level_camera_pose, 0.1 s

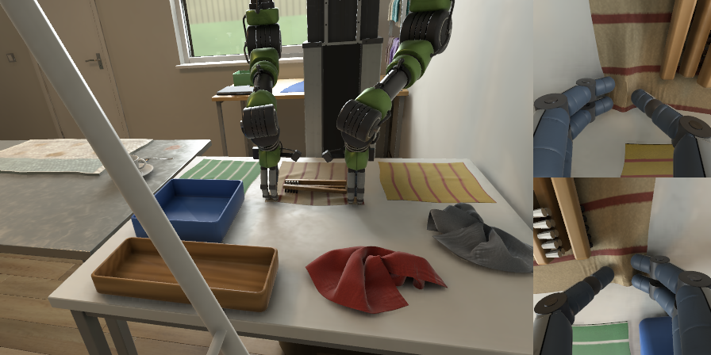R -15 434 837, 0 100 0, -22 0 -98, 17, tips 0 -17 146, 12 17 147, -12 17 147. L 204 434 786, 0 100 0, 23 0 97, 17, tips 0 18 145, 12 -16 147, -12 -16 147. Base. Camera 451, -3 42 91, 100 7 0
R496608459500600500478500402017t500500500i500500500m500500500 L551608447500600500523500597017t500500500i500500500m500500500 B500500500

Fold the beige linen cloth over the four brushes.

R496609460500600500478500402007t500506500i500495500m500496500 L551609447501600500523500597009t500496500i500505500m500505500
